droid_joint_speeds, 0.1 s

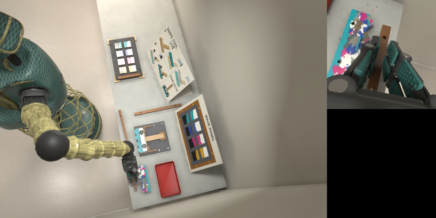R joints 158 36 -23 124 -103 -49 -37, 503 -676 69, 0 -62 -79, -100 0 0, 17. Torso joints 597. Base. Camera 552 -790 1601, 14 30 -94, 97 -24 7

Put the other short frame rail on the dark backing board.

[0.20, -0.22, 0.16, 0.31, 0.06, 0.03, -0.10, 0.92, -0.006, 0.000, 0.000, 0.00]
